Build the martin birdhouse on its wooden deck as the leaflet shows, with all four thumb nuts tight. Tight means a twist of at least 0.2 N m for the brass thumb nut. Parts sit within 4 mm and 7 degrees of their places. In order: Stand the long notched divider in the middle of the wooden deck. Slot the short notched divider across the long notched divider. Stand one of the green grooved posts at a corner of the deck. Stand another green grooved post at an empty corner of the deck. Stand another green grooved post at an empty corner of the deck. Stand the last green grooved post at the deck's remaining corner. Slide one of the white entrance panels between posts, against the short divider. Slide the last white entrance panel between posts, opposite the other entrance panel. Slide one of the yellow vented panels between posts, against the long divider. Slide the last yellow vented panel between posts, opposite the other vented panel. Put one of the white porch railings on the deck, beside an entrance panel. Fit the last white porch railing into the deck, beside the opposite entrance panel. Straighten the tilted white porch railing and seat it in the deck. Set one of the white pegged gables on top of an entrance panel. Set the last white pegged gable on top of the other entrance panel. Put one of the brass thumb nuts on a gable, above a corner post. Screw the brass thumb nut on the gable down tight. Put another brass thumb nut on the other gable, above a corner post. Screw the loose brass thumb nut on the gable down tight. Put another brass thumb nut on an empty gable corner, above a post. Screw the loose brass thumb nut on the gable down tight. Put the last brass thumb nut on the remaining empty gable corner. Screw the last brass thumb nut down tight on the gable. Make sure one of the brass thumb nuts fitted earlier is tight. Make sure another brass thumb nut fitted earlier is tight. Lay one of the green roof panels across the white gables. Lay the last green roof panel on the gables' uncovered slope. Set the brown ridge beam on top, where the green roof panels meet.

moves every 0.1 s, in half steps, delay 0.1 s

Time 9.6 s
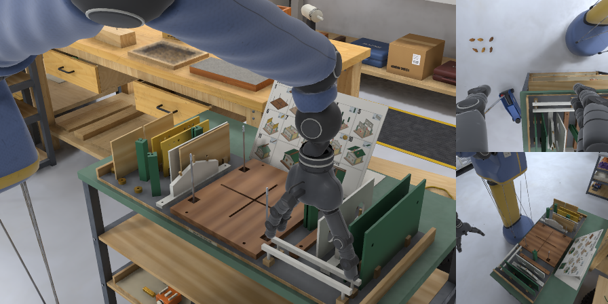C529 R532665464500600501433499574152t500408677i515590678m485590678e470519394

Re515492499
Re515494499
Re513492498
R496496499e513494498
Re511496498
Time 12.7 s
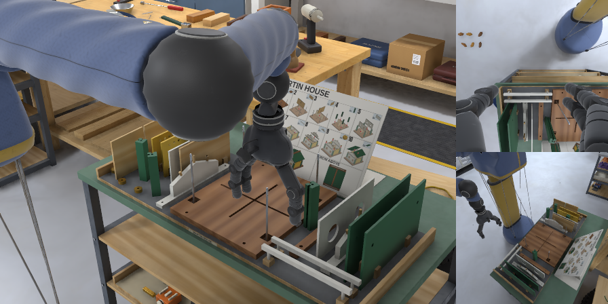C529 R513661499499600501431498572120t500427678i515570679m485570679e486554397

Re501478503
R495498502500502500500e504448508
R494496506e507430511
R492496512e512432521
R491498518500498500500e516442527
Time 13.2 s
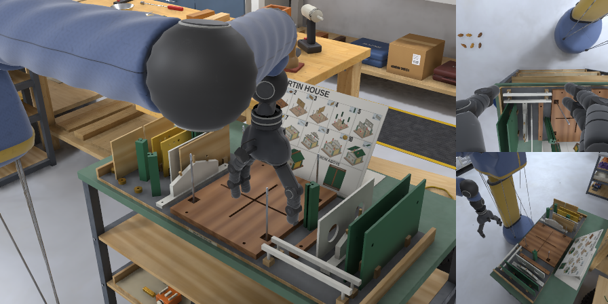C529 R513661499499600501432498573124t500426677i515573678m485573678e488544400

R491502520e515458524
R492500516e508480513
R494498511e501498503
R493498508e501502503
R493498508e501500498
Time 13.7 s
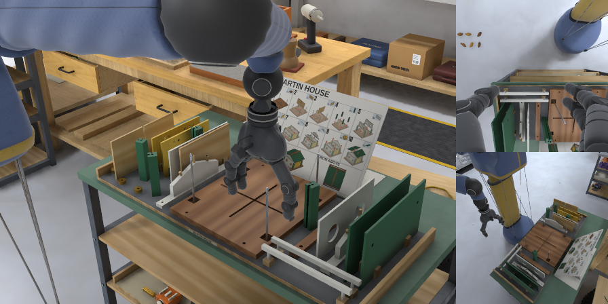C529 R511662503499600501431499573124t500426677i515573678m485573678e492535405

R492498510
R490498516500498500500t500502500e509482516
R482500532t500509501i500494501m500494501e521454542
R473502546t500502500i500499500m500499500e529432561
R469502553502498501500t500499500e530436572
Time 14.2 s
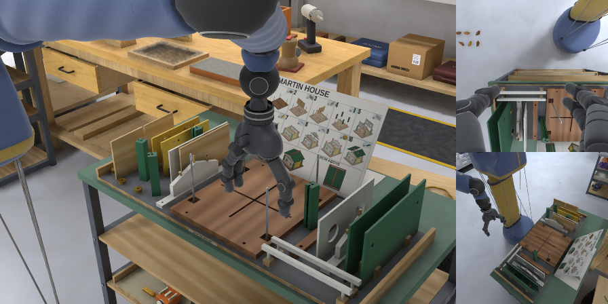C529 R508663509499600501431499572118t500430677i515570679m485570679e497522418

R464504559t500501500i500499500m500499500
R460506564t500514501i500489501m500489501
R457506572502498501500t500504500i500496500m500496500
R456506576t500502499i500497499m500497499
R453506579504498501500t500497499i500499499m500499499
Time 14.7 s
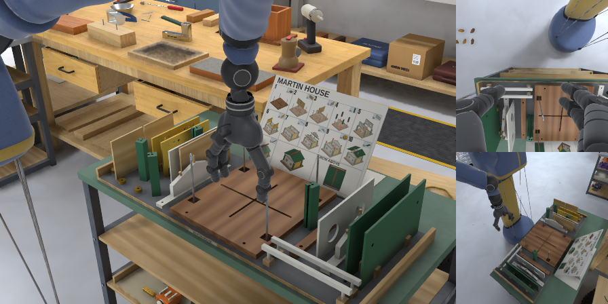C529 R499665526499600500430499571105t500437677i515564679m485564679e508510446

R453506579i500497499m500497499
R453506579t500502500i500496500m500496500
R455506579502498501500t500503500
R455506578t500514500i500490500m500490500
R455506579504498501500t500504500i500495500m500495500
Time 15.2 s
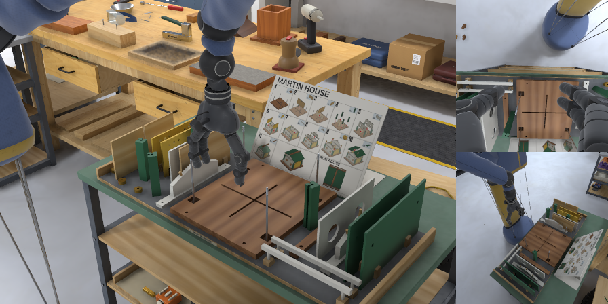C529 R487668548499600501429498570102t500437677i515561678m485561678e515507478

R455506578t500502500i500496500m500496500
R455508578t500498500i500497500m500497500
R454508577502498501500t500501500
R455506573t500503500
R470502549t500504500e504514542
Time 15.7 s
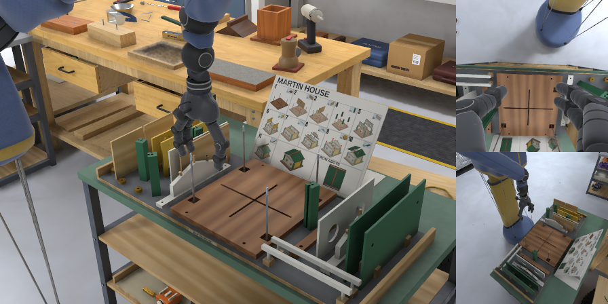C529 R475670570498600502428498569089t500442677i515554678m485554678e516507507

Rt500506500i500495500m500495500e506514500
Rt500502500i500499500m500499500
hold
hold
R497498503
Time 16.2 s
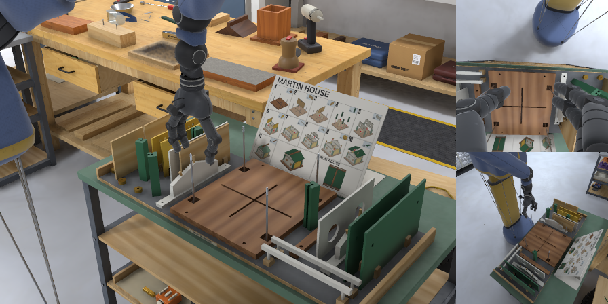C529 R473671574498600503428497569083t500446677i515552678m485552678e516508508

R496498505
R494496504
hold
hold
R478502532t500501500i500498500m500498500
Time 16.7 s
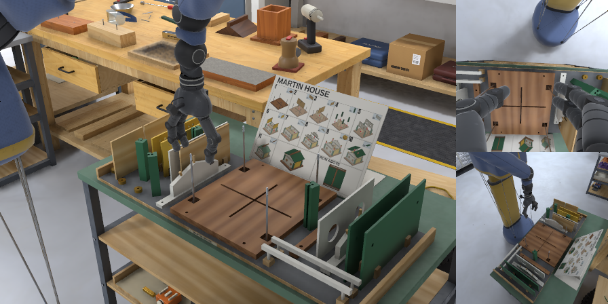C529 R473670575498600502428497569083t500446677i515552678m485552678e516508509

R459506568500498500500t500504500i500497500m500497500e508540556
R455506578499498502500t500515498i500489499m500489499e509554552
R473502546t500502500i500498500m500498500e507532522
R489498513502500501500t500514498i500488499m500488499e505512498
Rt500496501i500502501m500502501
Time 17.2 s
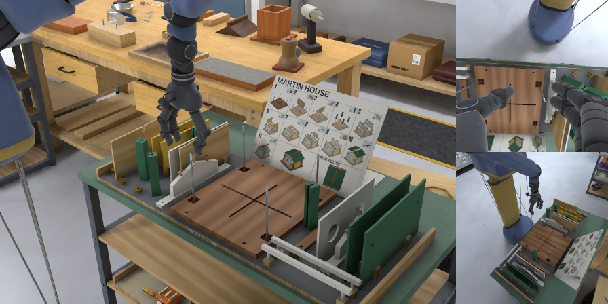C529 R466672588497600502427496569069t500454676i515546678m485546678e516515521

hold
hold
Ri500503500m500503500
hold
Rt500499500
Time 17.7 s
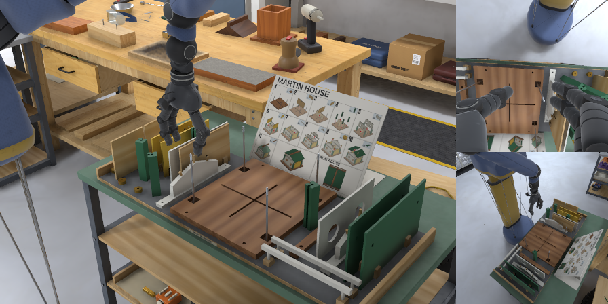C529 R466672587497600503427496569073t500452677i515547678m485547678e517515520

R501496498
R501496496
R503496497
R505494498501500498500
R506492496
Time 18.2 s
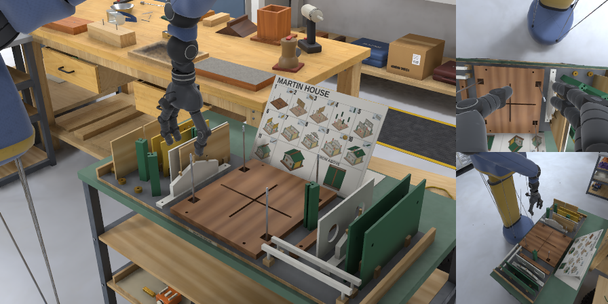C529 R467672587497600503427496569074t500451677i515548678m485548678e517515519

R506492494
R511492493500502500500
R513492492e500492483
R514492490499502497500
R517490489
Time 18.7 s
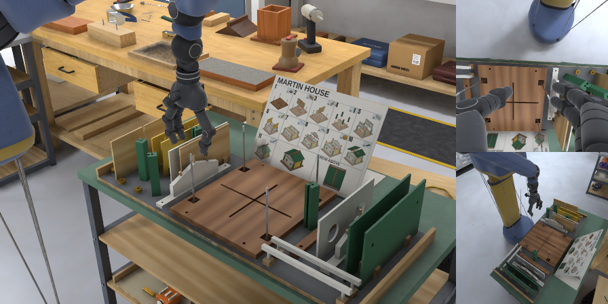C529 R471670585498600503428496569074t500451677i515548678m485548678e516512515

R517490489501502498500
R519488488
R521488484501502498500e500490470
R522486485e497486473
R522486485501504498500e498488470
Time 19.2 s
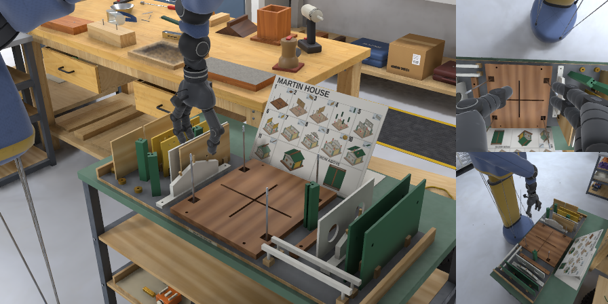C529 R477668581499600504429497571074t500451677i515548678m485548678e516509508

R523486483e499492466
R524486481501502498500e498490465
R526484480501504498500e496488463
R527482478
R525484477501504498500
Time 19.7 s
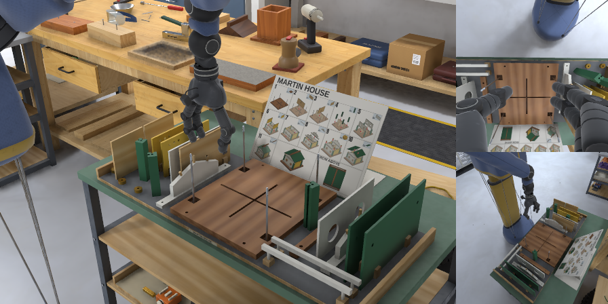C529 R484664576500600505432497573074t500451677i515548678m485548678e515505498

R527484478e497492461
R528482476500504500500e493484459
R526482475500504500500e495490456
R526482473501504498500e494492451
R526482473503504499500e492490451
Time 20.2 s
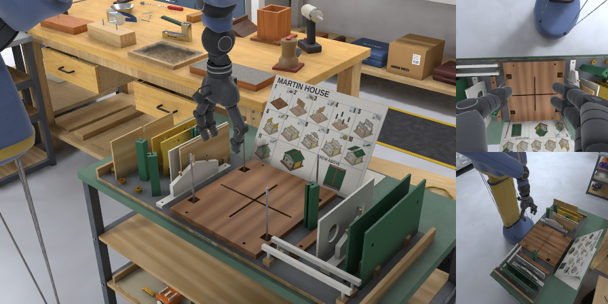C529 R492660569501600506434496575074t500451677i515548678m485548678e514501486

R525482471503504499500e493492449
R525482471503504499500e493494449
R523482470502504501500e492496446
R523482470502504501500e490498445
R523484470502504501500e490500445
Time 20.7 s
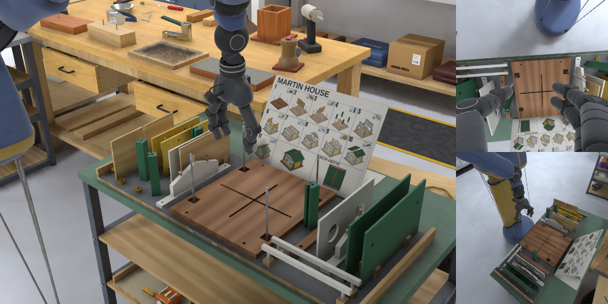C529 R500656561500600509437494577074t500451677i515548678m485548678e511499471

R520484469504504501500e487500440
R520484469504504501500e487502440
R518484468504504501500e487504442
R515486469504504501500e487506442
R513488471506504502500e485510440
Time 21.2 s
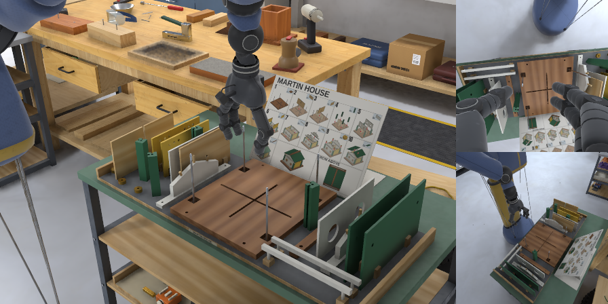C529 R506652552499599513440489579074t500451677i515548678m485548678e507499455

R513488471506504502500e485512440
R511488470506504502500e484516439
R508490471506504502500e483518441
R506494472507504505500e483520441
R504494476507502505500e485526441
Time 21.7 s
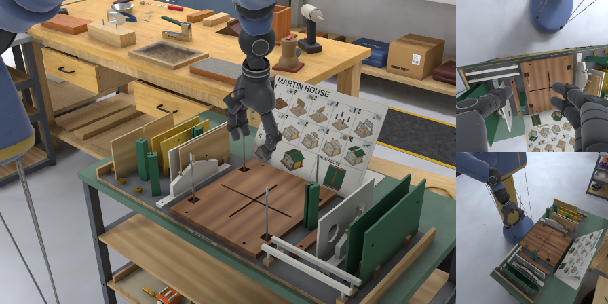C529 R510650544497598519443482581074t500451677i515548678m485548678e502502439

R502494477508502503500e483526441
R499496478509502503500e480526442
R497498480509502505500
R496500482509502505500
R495502485509502503500e482538449
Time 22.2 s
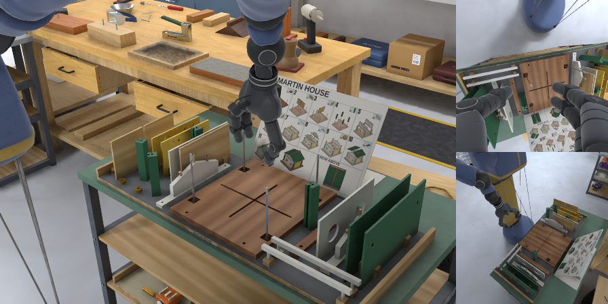C529 R511650538493596528446473580074t500451677i515548678m485548678e496510423

R494502487509502503500e481536451
R491502488509502505500e483538453
R488504492509502505500
R487504495511502506500
R486506497511502506500
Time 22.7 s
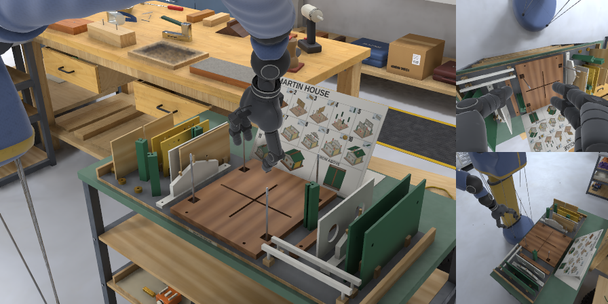C529 R509652535489592537449463577074t500451677i515548678m485548678e491520410

R486506497509502505500e486548463
R485508499507502505500e487548466
R485508501507502505500e487548470
R484508503507502505500e487546470
R483508505507502505500e489544473
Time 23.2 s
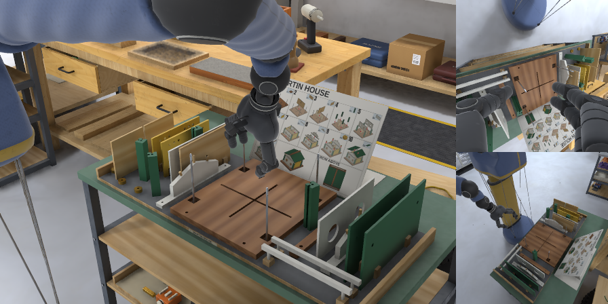C529 R506654535485588544452454575074t500451677i515548678m485548678e488532402

R483510505507504505500e490540481
R483510507504504506500e492538480
R483510507504504506500e492540482
R482510508504504506500e493540489
R481510510502504505500e497534490
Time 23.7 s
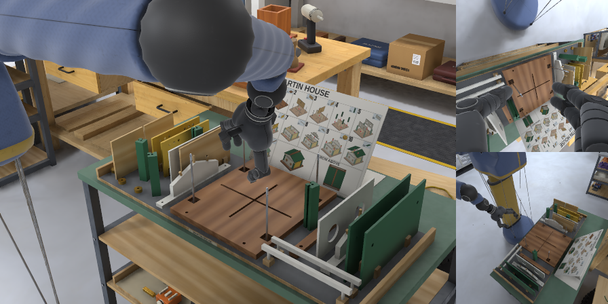C529 R501658537482585550457448574074t500451677i515548678m485548678e486544397

R480510510502504505500e496532492
R479510512502504505500e497532497
R478510515502504507500e501534498
R478510515502504507500e499536502
R478510520502502505500
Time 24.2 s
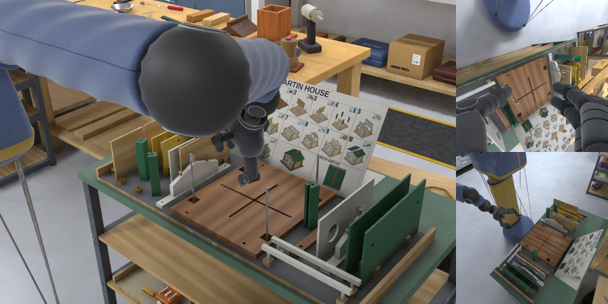C529 R496661540478582552463444574074t500451677i515548678m485548678e485554396

R477510522502500505500
R475510523502500505500
R474508525502500505500
R472506526502500505500e507532509
R474506527501500504500e511524512
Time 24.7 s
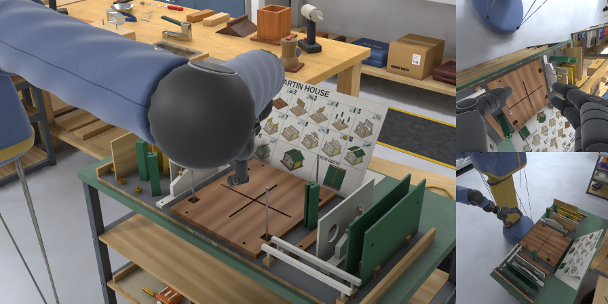C529 R490664546474580554467440573074t500451677i515548678m485548678e487565398

R473504529501500504500
R470506532502498507500
R470506530e511530517
R473504529501496504500e513522517
R472502532501496504500e516518521
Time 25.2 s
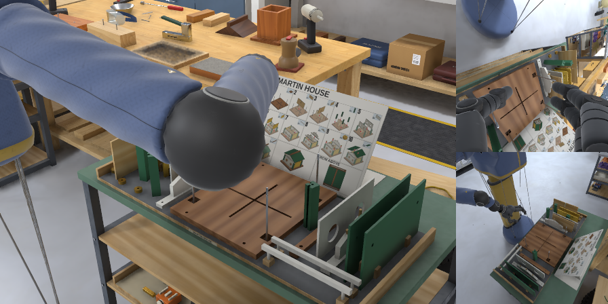C529 R482667555469578555468437571074t500451677i515548678m485548678e491574403

R472502532501496504500e515522522
R470500532501496504500e515518522
R468500529499496504500e517518525
R470498530499494502500e518516528
R470500530499494502500e518514528
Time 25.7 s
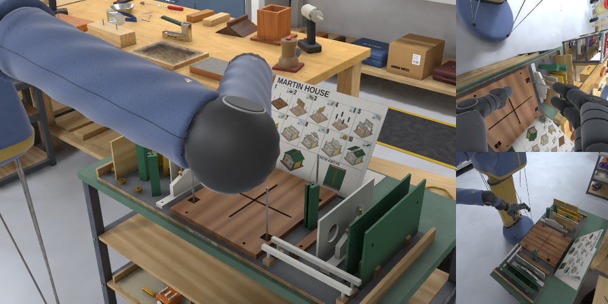C529 R475667563464577553468437570074t500451677i515548678m485548678e496580411

R472498530499494502500e518512528
R473498529499494502500e519508530
R471496528499494502500e519506530
R472496526497494501500e519506530
R474496525498494499500e518504532
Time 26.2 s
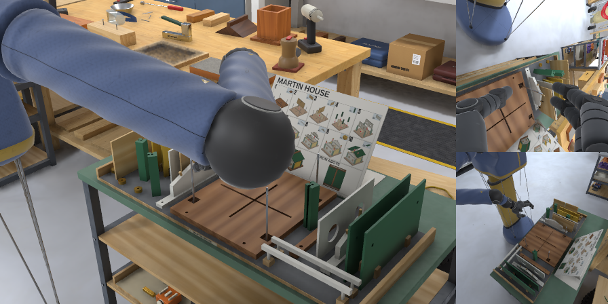C529 R468667571460577550465437569074t500451677i515548678m485548678e502583421

R474496525498494499500e518502532
R475496523498494499500e518498532
R475494523496492499500e521494535
R477494522496492499500e521494537
R478496520496494499500e519492536
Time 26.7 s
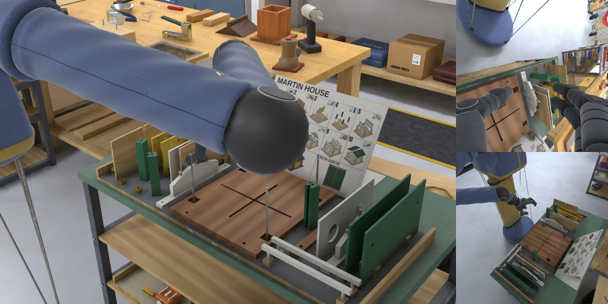C529 R462667577458578546460439568074t500451677i515548678m485548678e508583432

R479496516497494497500e516490531
R479494516497492497500e518488534
R482494515495492496500e518486532
R484494515495494496500e518484534
R485494512495494496500e516482533
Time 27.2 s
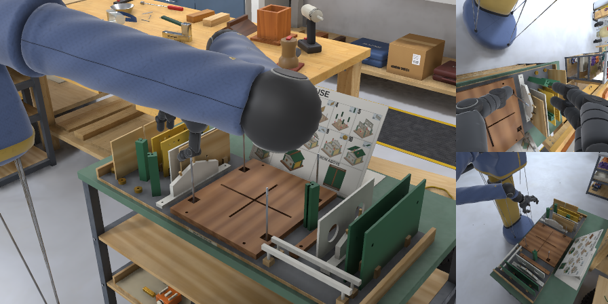C529 R458666582457581540454442567074t500451677i515548678m485548678e514580442

R488494511495494496500e515480535
R488494511496494494500e515478535
R490494509494494494500e515480531
R491494507494494494500e514478533
R492494506494494494500e513472528
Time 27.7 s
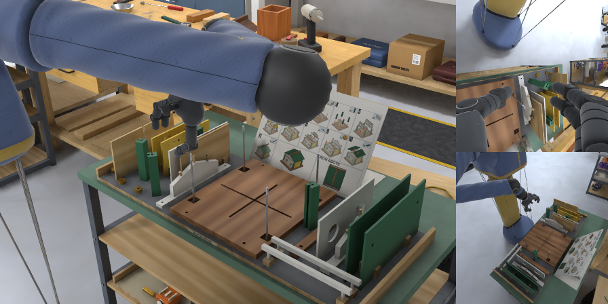C529 R455665584459585533448448567074t500451677i515548678m485548678e518574453

R492494504494494494500e512470526
R495494502494494494500e510474525
R497496501494494494500e510472527
R499496502494496494500e509472529
R499494502494496492500e508470526
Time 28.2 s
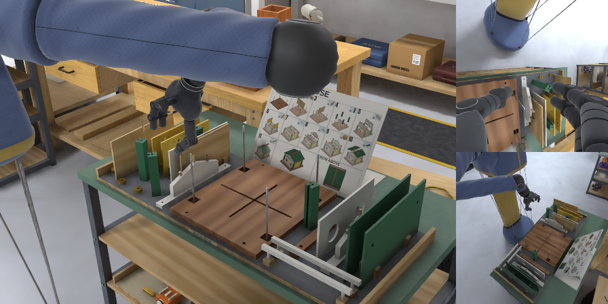C529 R455665585462589527441455567074t500451677i515548678m485548678e521566462

R500494500494496492500e508468526
R503492499494496492500e508466526
R503492497494496494500
R505492498494496494500e505466521
R506496496494496492500e503462522
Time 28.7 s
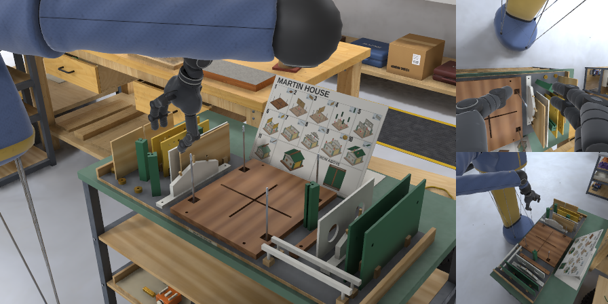C529 R456664584468592521436462567074t500451677i515548678m485548678e523557469

R508492496494496492500e502468520
R508492496494498492500e503468516
R508492496494498492500e503464516
R510492495494498492500e501466515
R509492493494498492500e499470515
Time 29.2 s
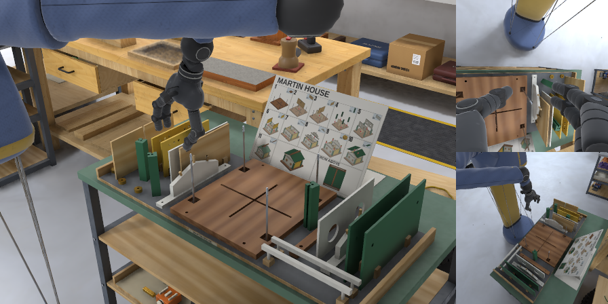C529 R460663583474595516432470567074t500451677i515548678m485548678e524548475

R510490495494498492500e499472515
R511492493494498492500e497474514
R511490493494498492500e498472512
R511490493494498492500e500470513
R511490493494498492500e498472512
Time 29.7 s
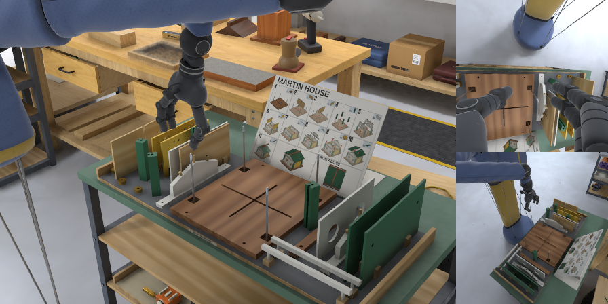C529 R464661581481598511429479567074t500451677i515548678m485548678e524539480

R513492494496500494500e495474509
R513490494496500494500e495474507
R513488494496500492500e497474509
R509492493496500492500e497478509
R511492493496500492500e495478507
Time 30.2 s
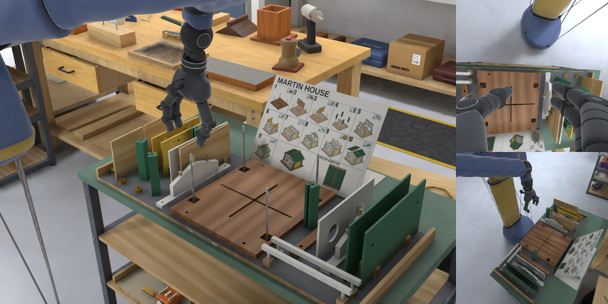C529 R468659579487599507427486567074t500451677i515548678m485548678e523531483

R511490493496498494500e496482505
R511490493496498494500e497482503
R510490495496500494500e496478505
R508492494498500495500e495482502
R508490494498500495500e496484501
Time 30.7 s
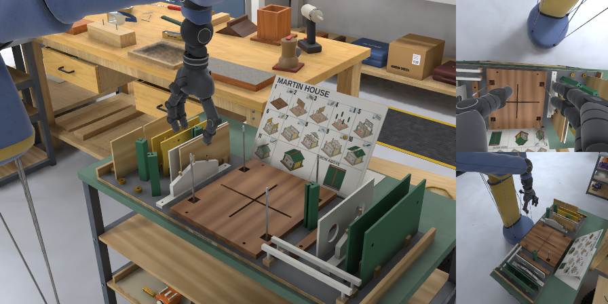C529 R472657577492600504426492567074t500451677i515548678m485548678e521525486

R508490494498500495500e496486501
R508492496498500495500e497488501
R506492496498500495500e497490501
R506492496498500495500e497490501
R503494497e498494499
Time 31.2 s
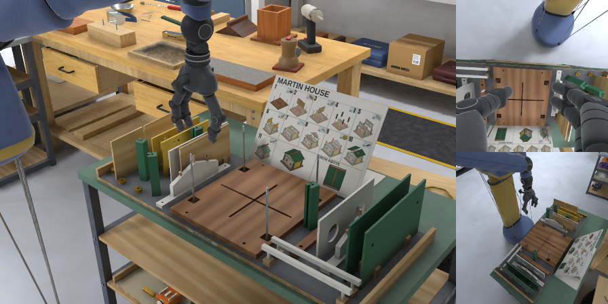C529 R476655575497600502426496567074t500451677i515548678m485548678e520521487

R503494497499502497500e496490499
R503494497499502497500e496492499
R503494497499500497500
R501494498
R501496498499500497500
